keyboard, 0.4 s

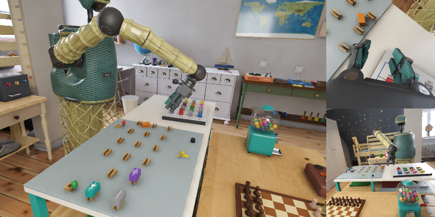R 55 345 997, -58 81 -2, -4 0 100, 60. Base. Camera 441, 2 34 94, 100 -5 0

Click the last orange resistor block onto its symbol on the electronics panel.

> a41 r1 s36 i2 e24 j12
